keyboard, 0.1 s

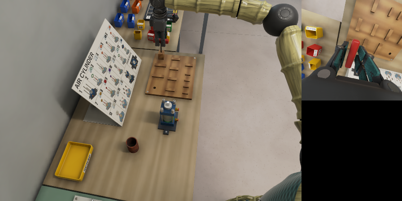R 0 788 904, 0 100 0, -19 0 -98, 30. Base. Camera 921, -5 83 56, 100 7 0

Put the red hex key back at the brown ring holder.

> z2
